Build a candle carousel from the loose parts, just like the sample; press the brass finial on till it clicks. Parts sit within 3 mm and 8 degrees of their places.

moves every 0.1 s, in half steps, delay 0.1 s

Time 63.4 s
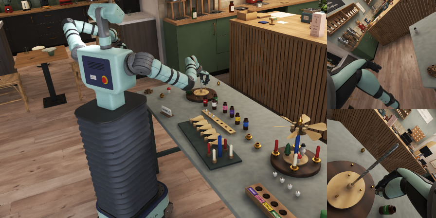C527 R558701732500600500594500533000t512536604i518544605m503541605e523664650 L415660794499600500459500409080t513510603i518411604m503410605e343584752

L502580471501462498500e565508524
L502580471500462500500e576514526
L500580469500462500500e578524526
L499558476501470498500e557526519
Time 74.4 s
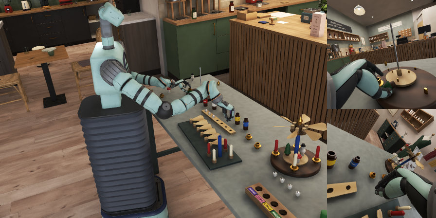C527 R574701602500600500588500453000t512536604i518544605m503541605e490664572 L531716746568572488447537424023t512485604i513435605m505463562e419681759

L508518503
L506514501e514500500
L503510502
L503506502
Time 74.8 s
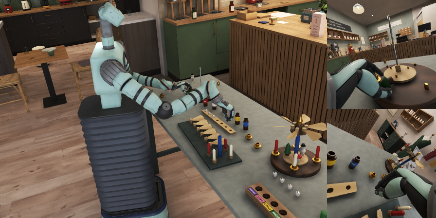C527 R574701602500600500588500453000t512536604i518544605m503541605e490664572 L532720747568572488447537424023t512485604i513435605m505463562e421682758

L502502501
hold
L498500499t500501500
hold
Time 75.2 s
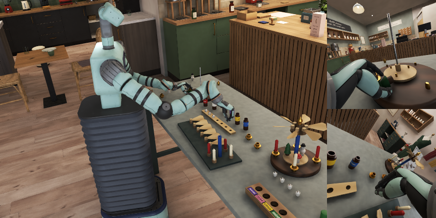C527 R574701602500600500588500453000t512536604i518544605m503541605e490664572 L533720747568572488447537424022t514484604i513435605m505463562e422682758

Lt499502501
hold
Lt498503501
Lt498502500
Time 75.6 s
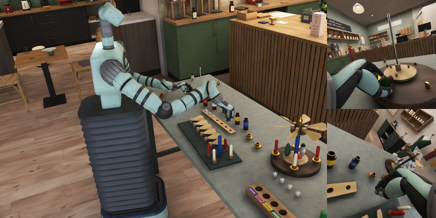C527 R574701602500600500588500453000t512536604i518544605m503541605e490664572 L533720747568572488447537424022t514484605i513435605m505463562e422682758

Lt499500500i500502500
Lt499495499i500504500
Lt499491498i501509499m500500498
Lt500486497i502513498m500500497
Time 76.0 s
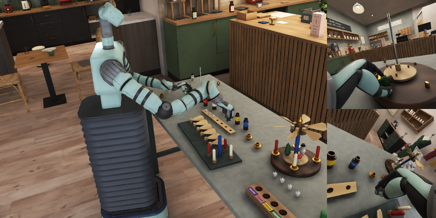C527 R574701602500600500588500453000t512536604i518544605m503541605e490664572 L533721747568573488447537424016t513480604i513439605m505463562e422682758

Lt500487497i501512497
Lt499506501i499496501m500500502
Lt499509502i499493502m500500502
L498498499i499493502m500500503
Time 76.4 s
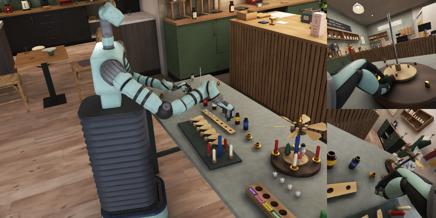C527 R574701602500600500588500453000t512536604i518544605m503541605e490664572 L533721747568572488447537424013t513479604i513441605m505463561e422682758

L500500500t500498500i500503500m500500501
Lt500490499i501511498m500500498
Lt501485497i502516496
Lt501487497i502513497m500500497
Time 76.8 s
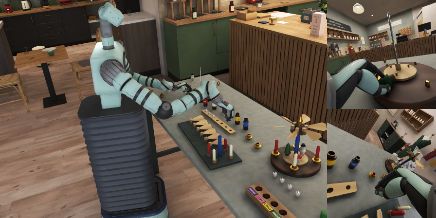C527 R574701602500600500588500453000t512536604i518544605m503541605e490664572 L533721747568572488447537424007t513475604i513446605m505463561e422682758

Lt501491498i501509498m500500497
Lt500493498i500506498
Lm500500497
Li501506498
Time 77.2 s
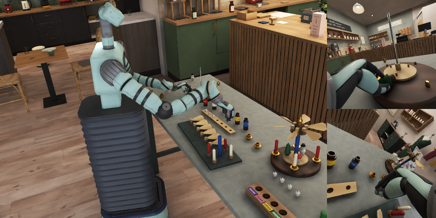C527 R574701602500600500588500453000t512536604i518544605m503541605e490664572 L533721747568572488447537424007t513475604i513446605m506463557e422682758

Li501507498m500500497
Lt500492498i501508498
L497496501m500500498
L494488499t501491498i502509498m500500498
L490474494m500499498
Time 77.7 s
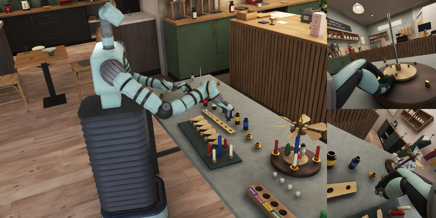C527 R574701602500600500588500453000t512536604i518544605m503541605e490664572 L533721747568572488447537424007t513475604i513446605m506463554e421682758

L486466492t501490497
L485464493
L485466490503502507500
L483470485508506517500
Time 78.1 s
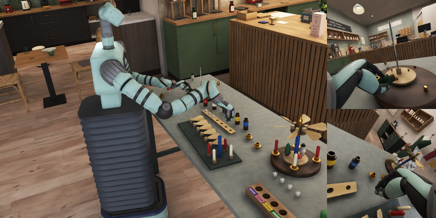C527 R574701602500600500588500453000t512536604i518544605m503541605e490664572 L530714745567573488446537424007t513474604i514446605m506462553e419681760

L481470478514512523500e514474530
L478468475516514527500e520472532
L480466476517514529500i501511497
L482466472519514531500t501489497i501512496
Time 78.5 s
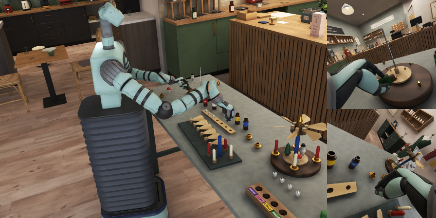C527 R574701602500600500588500453000t512536604i518544605m503541605e490664572 L525708740549587492432532434007t513474604i514446605m506462553e422675766

L486464470521512527500
L490462468521512527500t501488497i501512496
L500464467521514527500
L513468468522514525500
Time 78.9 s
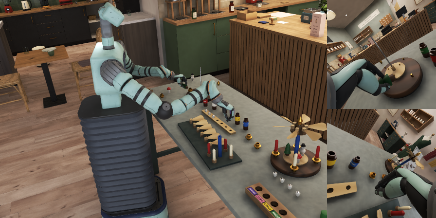C527 R574701602500600500588500453000t512536604i518544605m503541605e490664572 L523701734529596502420526446007t513474604i513447605m506462553e432675765

L525476471525512525500
L535484477525512525500e576494472
L542492486526512523500e574486476
L543500492527512521500
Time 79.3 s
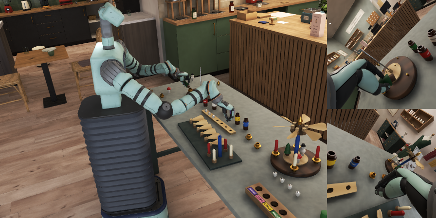C527 R574701602500600500588500453000t512536604i518544605m503541605e490664572 L529697730514598517412520457007t513474604i513447605m506462553e448674759

L543506496525512520500
L543508499525514520500
L541510502528514520500
L540512504529512518500
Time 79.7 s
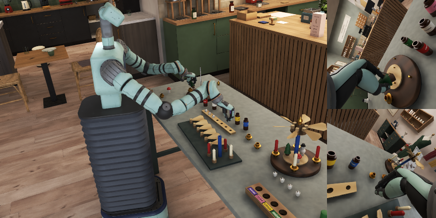C527 R574701602500600500588500453000t512536604i518544605m503541605e490664571 L538700730500594535405511470007t513474604i513447605m506462553e460670754

L539516506528512515500
L536518506528514515500
L535518508529514514500
L534518510530514512500
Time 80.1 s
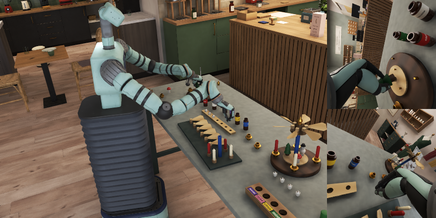C527 R574701602500600500588500453000t512536604i518544605m503541605e490664571 L547704732492583556402504481007t513474604i513447605m506462553e469666749

L534520510530514512500
L533522511530514512500e537478471
L529520511530512509500e531480470
L523518512526510507500
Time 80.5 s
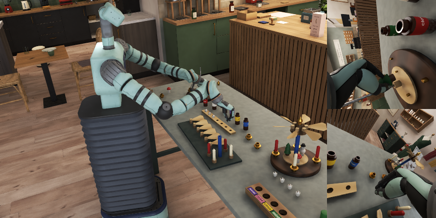C527 R574701602500600500588500453000t512536604i518544605m503541605e490664571 L556709736491564577400497492007t513474604i513447605m506462553e477662742

L516512508518508504500
L510506506512506503500
L505502503506504501500
hold
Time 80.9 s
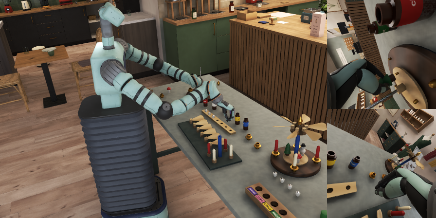C527 R574701602500600500588500453000t512536604i518544605m503541605e490664571 L559711737493555583400494496007t513474604i513447605m506462553e479661738

L497498501
hold
hold
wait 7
L498498499501500498500
